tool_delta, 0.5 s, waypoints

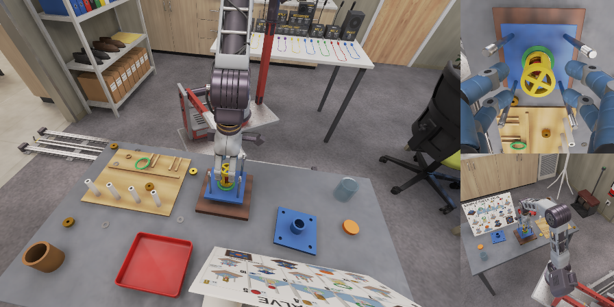R 8 473 384, 0 100 1, -13 1 -99, 60, tips 18 -38 146, 18 39 146, -18 39 146, -18 -38 146. Base. Camera 1422, 3 73 68, 100 -4 0

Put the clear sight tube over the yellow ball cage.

R540496415499499501501t500500500i500500500m500500500r500500500 B500500500
